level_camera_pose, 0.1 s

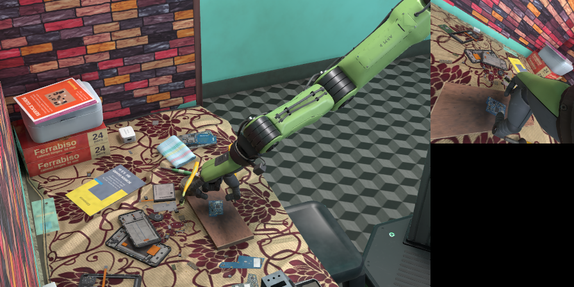R -10 1061 1179, 0 100 1, -100 0 8, 26, tips 16 19 107, 17 75 108, 6 44 68, -10 41 60. Camera 1099, -1 60 80, 100 1 0
R497765545500600501400500508026t500500500i500500500m500500500r500500500

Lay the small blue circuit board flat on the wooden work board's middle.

R500757545500600501401500512025t500501500m500500506r500500504
